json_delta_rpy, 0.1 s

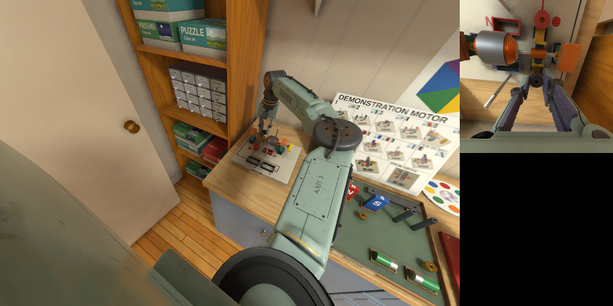R 852 214 77, 0 0 -100, -10 99 0, 23. Base. Camera 225 42 560, 59 36 -72, 52 -85 0

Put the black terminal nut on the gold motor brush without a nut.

{"arm": {"position": {"x": -0.2, "y": -0.7, "z": -1.5}, "grip": 0.11}}
